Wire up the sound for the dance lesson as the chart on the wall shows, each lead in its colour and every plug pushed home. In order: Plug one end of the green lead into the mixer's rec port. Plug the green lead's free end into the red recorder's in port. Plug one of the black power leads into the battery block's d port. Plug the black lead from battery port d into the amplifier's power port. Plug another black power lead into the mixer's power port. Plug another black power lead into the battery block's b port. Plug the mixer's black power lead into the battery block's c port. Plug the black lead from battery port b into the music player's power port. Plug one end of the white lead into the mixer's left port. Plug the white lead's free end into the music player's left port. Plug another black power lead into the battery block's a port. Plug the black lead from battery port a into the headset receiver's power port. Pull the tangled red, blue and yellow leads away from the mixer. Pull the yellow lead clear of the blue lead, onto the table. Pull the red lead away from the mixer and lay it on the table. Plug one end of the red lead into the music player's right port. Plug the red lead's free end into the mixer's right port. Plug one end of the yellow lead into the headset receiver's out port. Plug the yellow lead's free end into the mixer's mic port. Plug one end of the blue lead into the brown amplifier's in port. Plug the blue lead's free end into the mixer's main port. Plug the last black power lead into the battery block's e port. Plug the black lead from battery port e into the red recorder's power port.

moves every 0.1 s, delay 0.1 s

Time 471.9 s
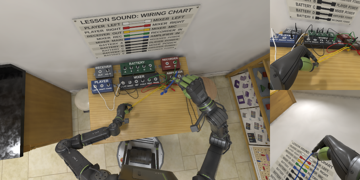C578 R542646292439542567472409531000t509541625i517550625m507545563r490543556l478542551e614708225 L491766276564573524536500407000t515459624i516445626m507455563r490457556l478458551e400723211

hold
hold
hold
hold
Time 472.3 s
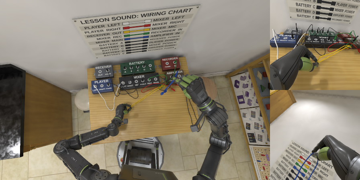C578 R542646292439542567472409531000t509541625i517550625m507545563r490543556l478542551e614708225 L489766276563574524535500406000t515459624i516445626m507455563r490457556l478458551e399722210

hold
hold
hold
hold
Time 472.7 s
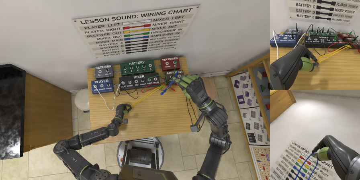C578 R542646292439542567472409531000t509541625i517550625m507545563r490543556l478542551e614708225 L489766276563574524535500406000t515459624i516445626m507455563r490457556l478458551e399722210

hold
hold
hold
hold
hold
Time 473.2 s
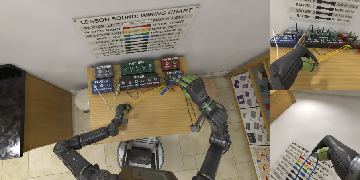C578 R542646292439542567472409531000t509541625i517550625m507545563r490543556l478542551e614708225 L490766276563574524535500406000t515459624i516445626m507455563r490457556l478458551e399722210

hold
R492502488499495497500
R483507476497490494500e500498501
R476510467496488493500e500498501
R472512463496488494500
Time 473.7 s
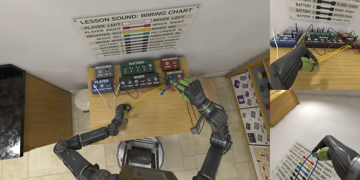C578 R539648287436546562466411531000t509541625i517550625m507545563r490543556l478542551e614708225 L490766276563574524535500406000t515459624i516445626m507455563r490457556l478458551e399722210

R471513461496488494500
R470515461496488493500
R472518462496488493500
R473522463496488493500
